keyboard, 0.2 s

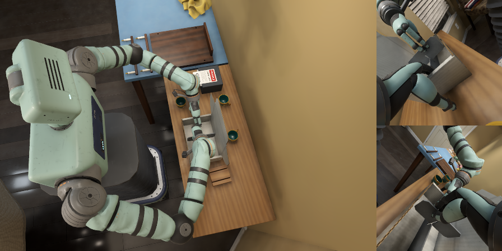R 35 1028 331, 3 100 6, -16 -6 99, 0, tips 13 33 104, 18 43 105, 4 44 105. L 31 1089 444, 3 100 -8, -34 8 94, 70, tips 13 2 105, 18 -81 106, 3 -81 105. Base. Camera 1127, 0 94 35, 100 0 0

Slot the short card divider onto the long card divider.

R> f11
